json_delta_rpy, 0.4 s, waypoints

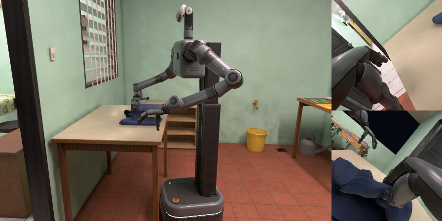R 408 -221 82, 13 56 -82, 18 80 58, 4, tips 15 37 122, 24 56 126, 6 59 126, -13 50 122. L 349 267 104, 32 -10 -94, -90 30 -33, 96, tips 17 13 122, 29 -105 124, 6 -108 124, -18 -107 121. Base. Camera 461 1630 520, -15 -96 -23, -99 16 0

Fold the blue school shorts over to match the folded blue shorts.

{"right": {"position": {"x": -3.1, "y": -19.4, "z": -11.5}, "grip": 0.00, "thumb": {"thumb_x": 7.1, "thumb_y": 34.1, "thumb_z": -17.0}, "index": {"index_x": -2.0, "index_y": -24.2, "index_z": -11.3}, "middle": {"middle_x": 0.0, "middle_y": -15.2, "middle_z": -7.4}, "ring": {"ring_x": -0.1, "ring_y": -2.2, "ring_z": -0.9}}, "left": {"position": {"x": -0.1, "y": 0.0, "z": 0.0}, "thumb": {"thumb_x": 0.2, "thumb_y": -0.4, "thumb_z": -0.4}, "index": {"index_x": 0.6, "index_y": -0.9, "index_z": 0.0}, "middle": {"middle_x": 0.0, "middle_y": 0.1, "middle_z": 0.0}, "ring": {"ring_x": 0.3, "ring_y": 0.8, "ring_z": -0.1}}}
